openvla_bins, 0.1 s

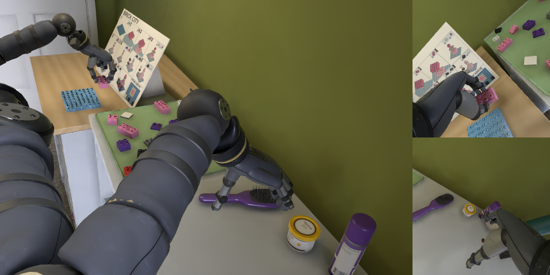R 76 113 637, -9 82 56, 96 -9 28, 96, tips 15 -12 123, 21 106 124, 4 106 125, -13 107 122, -28 104 102. L -375 -211 1281, -9 82 56, -91 16 -38, 25, tips 15 -26 124, 24 -66 125, 6 -67 125, -10 -43 56, -22 -41 51. Base. Camera 1492, 9 -83 -56

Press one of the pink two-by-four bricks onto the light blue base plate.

128 128 128 128 128 128 255 128 128 128 128 128 128 128 128 128 128 128 128 128 128 128 114 127 140 128 125 126 27 128 128 128 128 128 128 128 128 128 128 128 128 128 128 128 128 128 128
